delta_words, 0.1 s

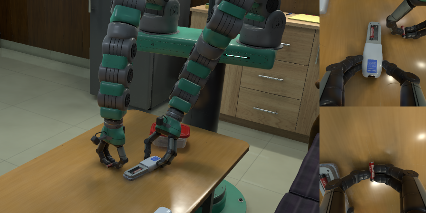R -112 689 1182, 0 100 0, -75 0 66, 5, tips 0 -12 128, 12 9 130, -12 9 130. L 24 665 1202, -37 81 -45, -77 1 64, 42, tips 0 29 146, 12 -29 147, -12 -31 147. Camera 688, 2 37 93, 100 -6 0

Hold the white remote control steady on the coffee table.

R right 0 close 5t500506497i500495497m500495497 L down 1 away 1 tipaway 0 close 16t500487496i500512497m500512497
